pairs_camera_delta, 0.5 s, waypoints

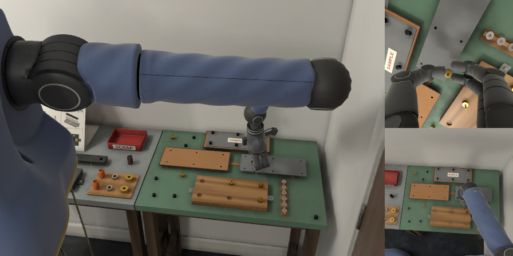R 245 131 1595, 12 69 72, 24 68 -69, 8, tips 0 -17 158, 15 12 159, -15 15 161. Base. Camera 1909, -3 -82 -57

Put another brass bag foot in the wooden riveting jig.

position x=-83 y=+71 z=-96 rotation rx=+0.0 ry=+9.1 rz=+6.9 grip=-8 thumb thumb_x=+0 thumb_y=+2 thumb_z=-2 index index_x=+0 index_y=+1 index_z=+0 middle middle_x=+0 middle_y=-3 middle_z=-2
